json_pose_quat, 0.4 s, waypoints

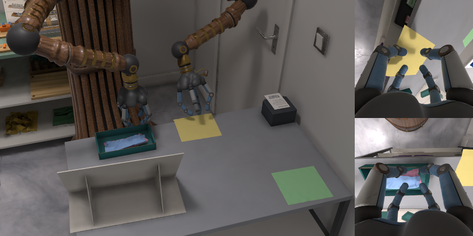R 492 -85 92, -3 4 -100, 87 50 0, 54, tips 0 -37 179, 37 0 179, 0 37 179, -37 0 179. L 542 209 59, 54 3 -84, 42 86 30, 56, tips 0 37 179, 38 0 179, 1 -38 179, -37 0 179. Base. Camera 1887 -675 1296, -68 39 -62, 50 86 -1
{"right": {"position": [0.492, -0.085, 0.092], "rotation": [0.023, -0.501, -0.865, -0.011], "gripper": 0.054, "thumb": [0.000, -0.037, 0.179], "index": [0.037, 0.000, 0.179], "middle": [0.000, 0.037, 0.179], "ring": [-0.037, 0.000, 0.179]}, "left": {"position": [0.542, 0.209, 0.059], "rotation": [0.266, 0.251, 0.926, 0.088], "gripper": 0.056, "thumb": [0.000, 0.037, 0.179], "index": [0.038, 0.000, 0.179], "middle": [0.001, -0.038, 0.179], "ring": [-0.037, 0.000, 0.179]}, "base": [0.000, 0.000, 0.000]}

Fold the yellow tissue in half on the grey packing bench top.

{"right": {"position": [0.486, 0.003, 0.086], "rotation": [0.029, -0.497, -0.867, 0.008], "gripper": 0.055, "middle": [0.000, 0.038, 0.179], "ring": [-0.036, 0.000, 0.179]}, "left": {"position": [0.537, 0.242, 0.056], "rotation": [0.119, -0.015, 0.990, 0.071], "gripper": 0.055, "thumb": [0.000, 0.038, 0.179], "index": [0.037, 0.000, 0.179], "middle": [0.000, -0.037, 0.179]}}
